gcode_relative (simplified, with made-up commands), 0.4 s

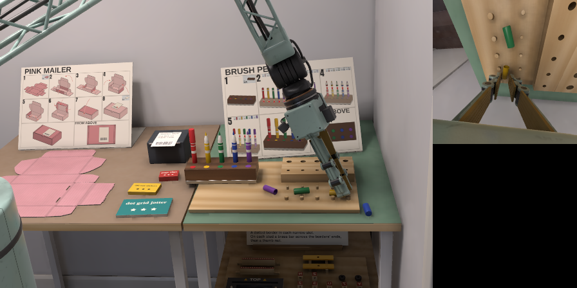R 618 -713 823, -19 -39 -90, 97 -23 -10, 24. Base. Camera -761 -641 1519, 91 16 -38, 14 -99 -9

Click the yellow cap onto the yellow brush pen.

G91 G1 X-0.1 Y-0.1 Z-0.4 A0.0 B0.0 C0.0 S8.9
